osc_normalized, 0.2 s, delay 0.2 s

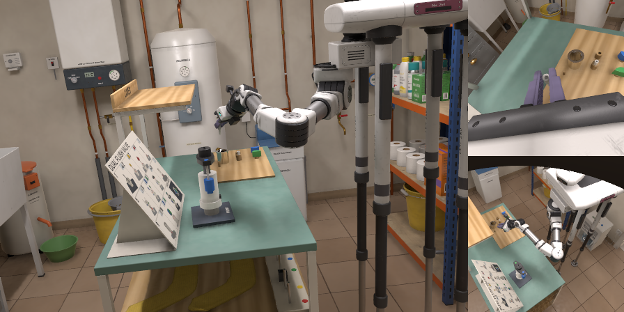R 667 -153 215, 55 -61 -57, -74 -67 -1, 11. Base. Camera 483 1548 572, 8 -96 -28, -99 -5 -10

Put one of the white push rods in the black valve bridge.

[0.038, 0.298, 0.089, -0.002, 0.001, 0.211, 0.85, 0.000, 0.000, 0.000]
